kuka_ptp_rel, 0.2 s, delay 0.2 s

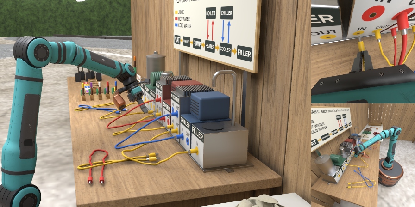R joints -33 8 103 -36 70 -133, 685 262 59, 33 -44 -83, -9 -89 44, 8. Base. Camera 180 -1420 536, 31 92 -24, 95 -32 -1

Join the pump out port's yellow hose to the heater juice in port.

PTP_REL {A1 0.13, A2 0.32, A3 -0.42, A4 0.01, A5 0.01, A6 -0.17}
GRIP(0.0)
